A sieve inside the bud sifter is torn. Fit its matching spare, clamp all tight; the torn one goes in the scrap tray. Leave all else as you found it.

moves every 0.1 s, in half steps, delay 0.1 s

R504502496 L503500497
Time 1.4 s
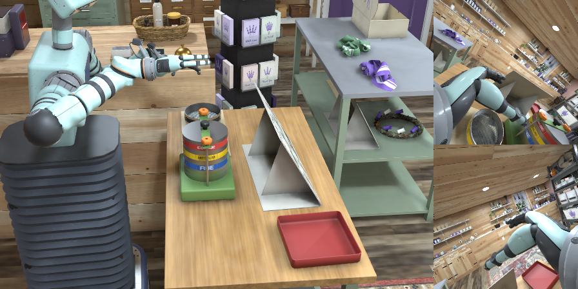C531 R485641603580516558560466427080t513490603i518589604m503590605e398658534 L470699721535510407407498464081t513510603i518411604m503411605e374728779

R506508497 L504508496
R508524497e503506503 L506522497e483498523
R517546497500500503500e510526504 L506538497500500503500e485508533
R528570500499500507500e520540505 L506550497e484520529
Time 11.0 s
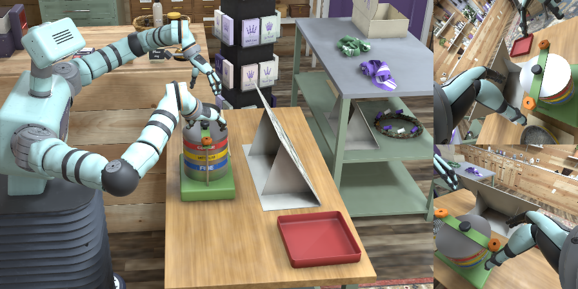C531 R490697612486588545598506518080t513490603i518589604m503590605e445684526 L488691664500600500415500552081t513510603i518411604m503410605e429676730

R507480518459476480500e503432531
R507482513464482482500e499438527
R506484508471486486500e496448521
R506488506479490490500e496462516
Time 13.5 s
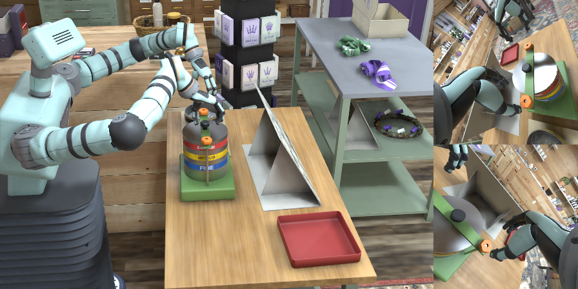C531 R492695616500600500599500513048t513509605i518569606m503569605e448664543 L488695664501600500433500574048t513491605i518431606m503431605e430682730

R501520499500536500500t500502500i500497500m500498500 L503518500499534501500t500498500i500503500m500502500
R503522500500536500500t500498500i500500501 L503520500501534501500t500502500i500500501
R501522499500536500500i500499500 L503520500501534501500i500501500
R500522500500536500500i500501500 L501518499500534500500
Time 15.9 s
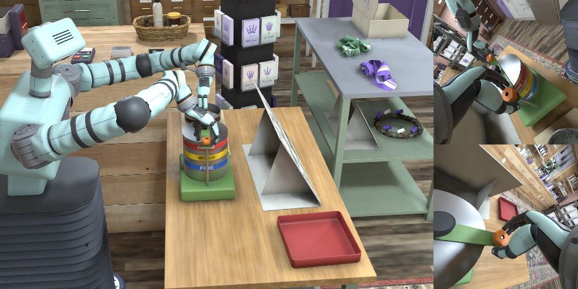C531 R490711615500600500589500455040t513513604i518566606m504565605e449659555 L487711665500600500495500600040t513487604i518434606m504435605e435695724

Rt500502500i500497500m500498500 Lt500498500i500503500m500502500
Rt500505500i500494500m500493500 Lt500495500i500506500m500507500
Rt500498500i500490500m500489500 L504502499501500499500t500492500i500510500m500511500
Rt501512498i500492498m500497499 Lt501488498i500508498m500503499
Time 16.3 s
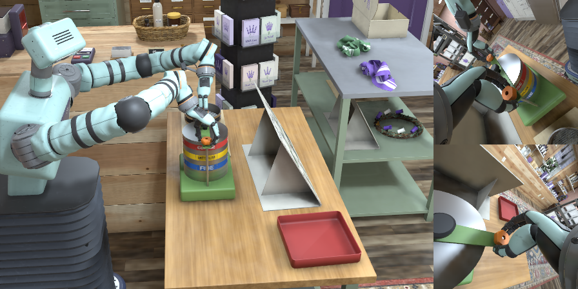C531 R491711615500600500589500454032t513517604i518561605m504562605e450659556 L487711665500600500495500600032t513482604i518439605m504438605e435695724

Rt503529490i499483494m500495497 Lt503472490i499518494m500506497
Rt505543479i499475488m500491495 Lt505459478i499526488m500511494
Ri499474488m500489495 Lt504462481i499525489
R506504500500498500500t505541479i500470487m501486495 L507502498500496500500t503468486i500524491m501512496
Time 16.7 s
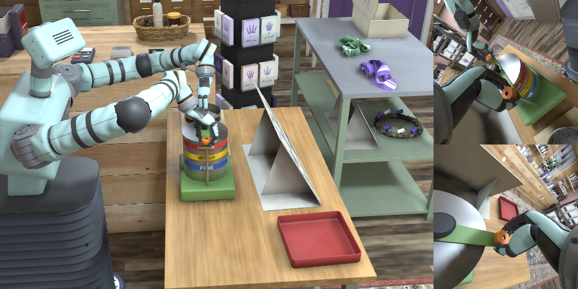C531 R491711615500600500589500454025t513521604i517559605m503558604e450659556 L487711665500600500495500600025t514478604i517441605m503441605e435695724

R506502497500484500500 L507502498500482500500t503465484i501527490m501514496
R504502499500470500500 L507502498500470500500t504462480i501529488m501515495
R506504500500464500500 L507502498500464500500t505460478i498529487m501516494
R504504501501460501500 L507502498500462500500t506459477
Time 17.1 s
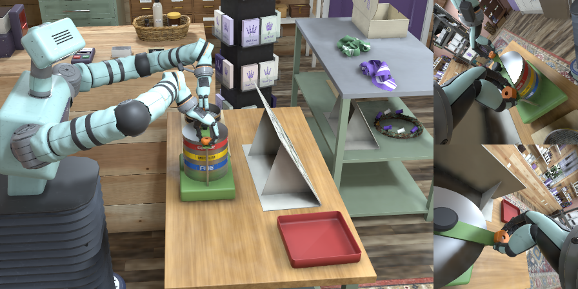C531 R491711615500600500593500465024t514521604i518558605m503557604e450661553 L487711665500600501483499599024t512478604i519442605m503441605e433695726

R506504503501460501500 L508502500499460501500
R507502504500464500500t501541478m501489496e494516461 L508502500497464500500t510458477i496526488
R504502504500478500500 L507502501499478499500
L507502501
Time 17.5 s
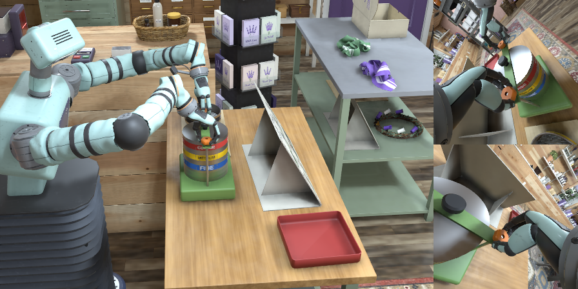C531 R491711615500600500600500492023t519521604i517559605m503555604e450667545 L487711665500600500457500590023t507478604i521445605m504441605e430694730

R506504506500496500500t497540478i500469486m501491496 Lt515459477
hold
hold
R506502506501484501500t495540478 L508502500500484500500t516459476
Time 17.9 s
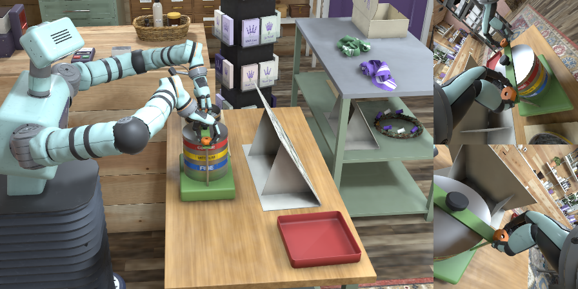C531 R491711615500600500600500495022t519522604i516559605m503555604e450668544 L487711665501600500454500589023t506478604i522445605m504441605e430694731

R506502506501474501500 L508502500500474500500
R506504506500480500500 L508502500500482500500
Lt517458475i495526487
hold
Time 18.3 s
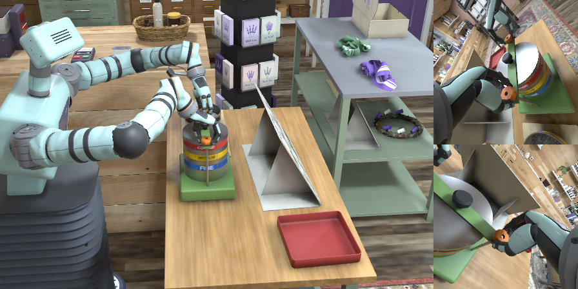C531 R491711615500600500600500507023t517522604i516559605m503556604e450670542 L487711665501600500444500583022t506478603i522445605m504441605e429693732

Lt518458475
Rt499540478m500488495 L509502503500494500500
R506504500500488500500 L509502503500484500500
R504502499500478500500t506539480i499471487m500486495 L506502500500478500500t512459476
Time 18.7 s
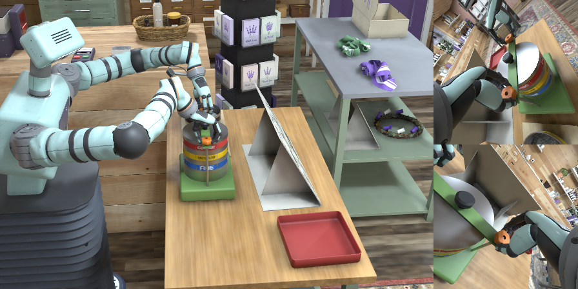C531 R491711615500600500600500508023t507522603i517558605m504558605e450670542 L487711665501600500443500582024t513478604i520443605m504441605e429693732

R504502496501484501500 L503502497500486500500t505460477i498531486
R504502496t515538481 Lt498463479m501512495
Lt494464480
Rt518538481i496475488 Lt492464480
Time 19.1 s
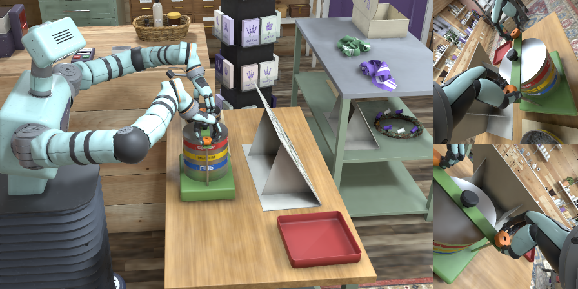C531 R491711616500600501598500519019t500524602i520555605m503556604e449672539 L488711665501600500435500576018t529474602i517442605m503445604e428692733

L501502499500500500500
Rt519539480i496474488m501488495 Lt491464480
hold
Rt519539479i495473487 Lt490464480
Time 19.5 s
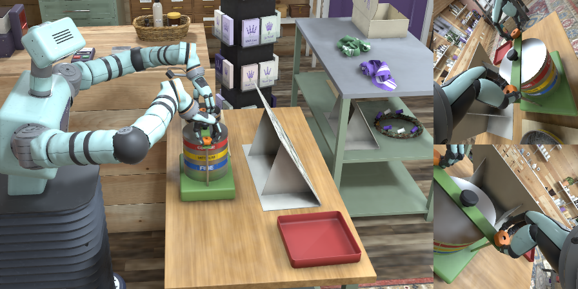C531 R491711615500600501598500519020t502524602i521556605m503556604e449672539 L488711665501600500435501576019t528475603i517442605m503445604e428692733

L503504500500500500500
Lt489463480
Rt516540478i496471486
Lt489463479
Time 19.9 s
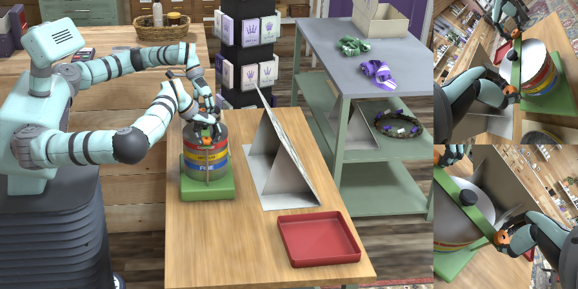C531 R491711615500600501598500519021t506523603i521557605m503556604e449672539 L488711665502600500435501576020t525475603i517442605m503444604e428692733

Rt516540477i496470485m500489495
L507504501
Lt493461478i499529487m501514494
Rt511540477m501491496
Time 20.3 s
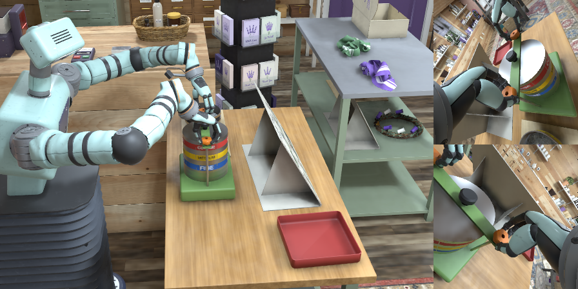C531 R491711614500600501598500518022t512522604i519559605m502555604e449672539 L487711664501600500435501576023t518478604i518443605m503443605e428692733

R504504507499494501500t508532485i498475490m501494497 L509504506500494500500t499468486i499521492m501511496
R504504507499460501500t502512497i499491498m500498499 L507504504500458503500t500488497i498507498m500504499
R504504507500422500500t498500500i501500500m500501500 L506502503500422503500t503500500i499499500m499501500
R503504506500406500500 L506502503500406500500
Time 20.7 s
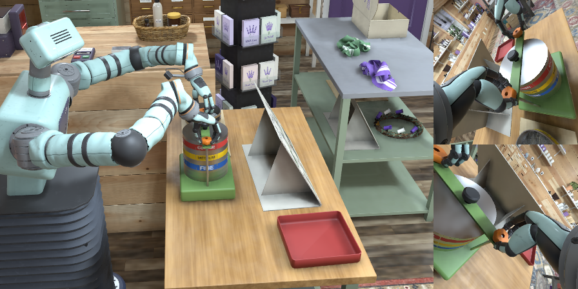C531 R491711614499600500595501531023t514522604i518560605m502555604e449675537 L487711664500600501425500566025t514479604i520444605m504441605e428690733

R502504507500402500500 L504502504499402499500i499500500
R501504504501402501500t501507499i498496499m502500500 L503502503499402499500t497491499i499503499
R501502504501404501500t503514497i498491498m502497500 L501502501500404500500t497484497i499508498m501503499
R501502504501404501500t503520495i498487497m501494499 L503502500500404500500t498479494i499513496m501506498
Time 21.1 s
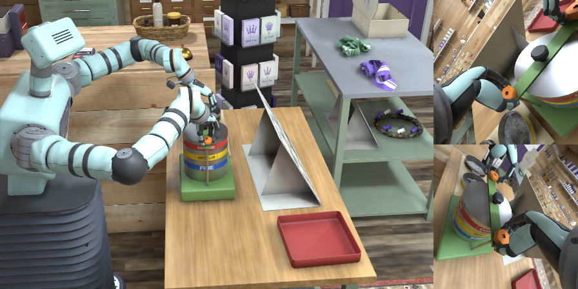C531 R491711615499600499550501586026t512521604i519561606m502557604e449685533 L487711665500600500400500499027t516481604i519441605m503441605e430680729

R501502504501408501500t503516497i499489498m501494499 L503502503501408499500t500484496i499511498m500505499
R500502506501434499500t501504499i500496499m500498499 L503500503501436499500t501495499i499503499m500502499
Rt500498500i501500500m500500499 Lt501501500i500499500m500499500
R500504503499532501500t500498500i500502500m500501500 L501502504499534499500t501502500i500498500m500498500
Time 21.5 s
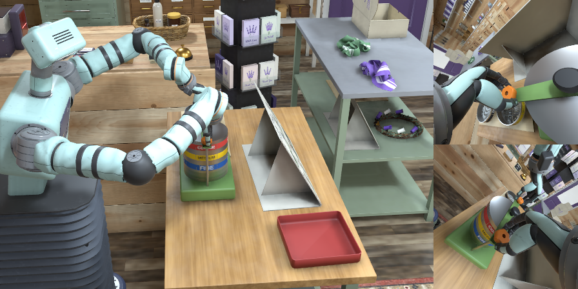C531 R492711615500600501490499599025t511522604i518561606m502558605e452689542 L487711664500600501420500440026t514480605i519441605m503441605e436667716

R500504503499584501500t500498500i500502500m500502500 L501504501499584501500t501502500i500498500m500498500
R501502501500604500500t501498500i500503500m500503500 L501502501499604501500t500502500i500497500m500497500
R501502501500608500500t501497500m500503500 L503502500500610500500t500503500i500497500e460566570
R504502501500610500500i500501500e486442483 L506504500499610499500
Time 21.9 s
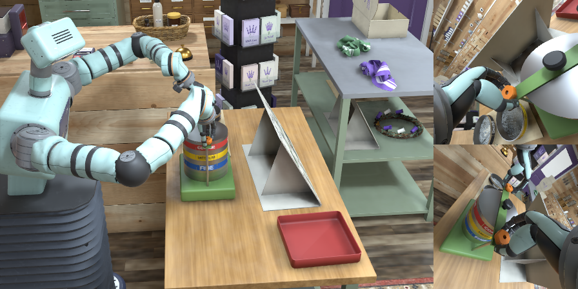C531 R491711615500600499538501592030t511519604i518564606m502560605e449686534 L487711665499600501401499484032t515482605i519437605m503438605e432677726

R504502501501608499500 L507504501497610500500m500499500
R504504501501608499500i500499500m501501500 L506502500497610500500t499501500i499500500
R506502500500608500500t501503500i499497500m501498500 L506500500499610499500t498496500i499503500m500503500
R504502499500608500500t501505500i499494500m501495500 L506502500499610499500t498495500i499505500m500505500
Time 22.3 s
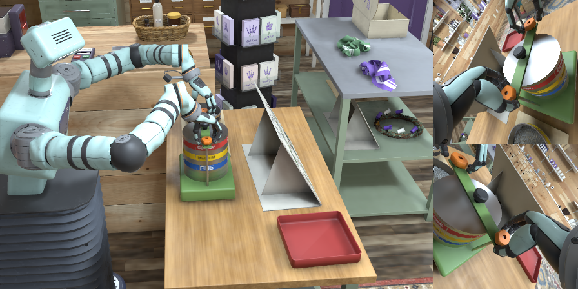C531 R491712615499600500594501534034t512516604i518565606m502562605e449674537 L487711665499600501422499563036t515484605i519436605m503436605e428690733

R504500499499602499500i500494500 L504502499497602500500t499495500i499505500m500505500
R506500500496570499500t501501500i500499500m500501500 L504502499497570500500t500499500i500501500m500501500
Rt501508498i500496498m500500499 Lt500492498i500504499m500502499
R503502500499468501500t502516496i499492498m500497499 L506502497501466501500t500485496i500509498m501504498
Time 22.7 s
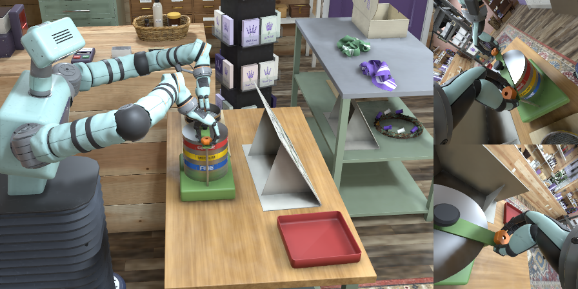C531 R491711615500600501594501465028t512518605i518560606m503559605e450662552 L487711665500600500483500598029t514481605i518440605m503440606e433694726

R501502499500418500500t503519495i499489497m500495499 L506502497501416501500t500487496i500508498
R503502497500396500500 L504500496500396500500t500487497i499508498e460470550
R506502497500390500500t502518495i500486497m501494499 L504500499499392499500t500485496i499508498m500504499
R504502499501388501500t500517495m501494498 L504502499499392499500t501483496i499509498m500505499
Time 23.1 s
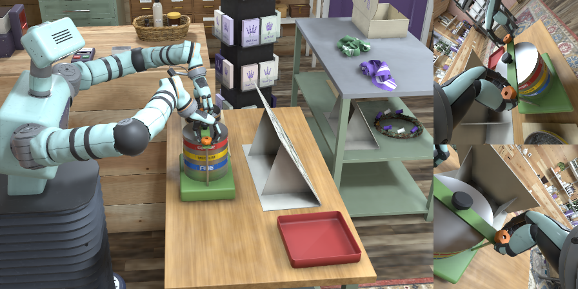C531 R491711615499600500599501512025t513521604i517560605m503559605e450671541 L487711665500600501438499578027t513480604i518441605m504440605e429691732

R504502499501390501500 L504502499499392499500t502482495i499510497
R504504499503390500500 L504500501499392499500t503481495i499511497m500507498
R504504499503390500500 L504502501500390500500m500508498
R503502500500390500500 L504502501500390500500
